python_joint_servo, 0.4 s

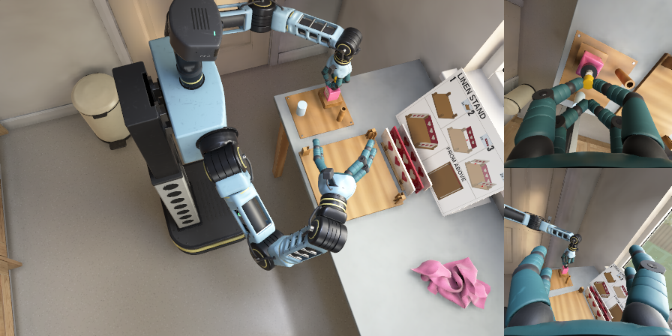R joints 16 52 53 117 -54 89 -131, 347 -335 537, 54 84 -7, 78 -47 41, 112, tips 19 -66 131, 19 66 131, -19 66 131, -19 -66 131. L joints 75 11 -70 63 -110 99 -19, 554 57 155, -3 1 -100, 38 -92 -2, 8, tips 18 12 129, 19 -12 130, -19 -4 131, -19 5 130. Torso joints 741. Base. Camera -4 -662 1475, 12 34 -93, 95 -31 1
right.servo_j([0.281, 0.906, 0.922, 2.035, -0.950, 1.556, -2.294])
right.gripper.move(0.112)
right.move_thumb(0.019, -0.066, 0.131)
right.move_index(0.019, 0.066, 0.131)
right.move_middle(-0.019, 0.066, 0.131)
right.move_ring(-0.019, -0.066, 0.131)
left.servo_j([1.300, 0.195, -1.220, 1.105, -1.928, 1.736, -0.336])
left.gripper.move(0.008)
left.move_thumb(0.018, 0.012, 0.129)
left.move_index(0.019, -0.012, 0.130)
left.move_middle(-0.019, -0.004, 0.131)
left.move_ring(-0.019, 0.005, 0.130)
torso.move(0.741)
base.move(0.000, 0.000, 0.000)

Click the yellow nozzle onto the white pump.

right.servo_j([0.281, 0.906, 0.922, 2.036, -0.950, 1.555, -2.293])
left.servo_j([1.313, 0.163, -1.241, 1.067, -1.942, 1.751, -0.337])
left.gripper.move(0.000)
left.move_thumb(0.019, -0.012, 0.116)
left.move_index(0.019, 0.027, 0.101)
left.move_middle(-0.019, 0.034, 0.097)
left.move_ring(-0.019, -0.033, 0.098)
